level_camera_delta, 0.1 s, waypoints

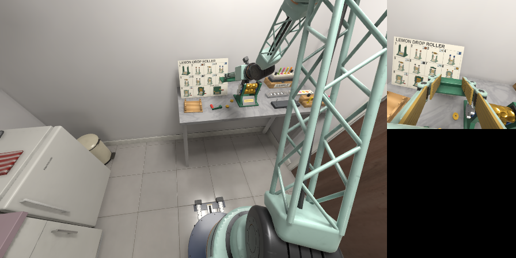R 284 508 953, -18 54 82, 98 2 20, 69. Base. Camera 742, 0 76 65, 100 0 0

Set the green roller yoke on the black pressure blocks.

R590480500496506497490 B500500500
